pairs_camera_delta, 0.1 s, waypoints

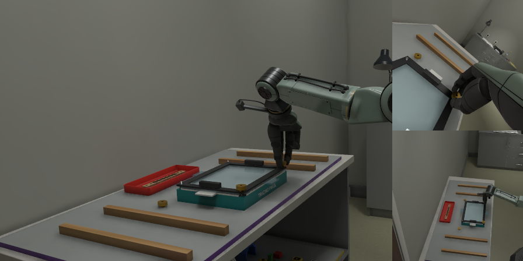R 250 87 1285, 5 99 15, 46 -16 87, 15, tips 20 40 149, 31 73 150, 9 74 149, -14 52 67. Base. Camera 370, -6 -99 -15

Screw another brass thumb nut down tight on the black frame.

position x=-1 y=+0 z=+0 rotation rx=+1.3 ry=+30.8 rz=+3.8 grip=-14 thumb thumb_x=+3 thumb_y=+17 thumb_z=-5 index index_x=-1 index_y=-8 index_z=-3 middle middle_x=+0 middle_y=-9 middle_z=-4 ring ring_x=+0 ring_y=+0 ring_z=+0 | base forward=+0 left=-1 turn_left=+0.0
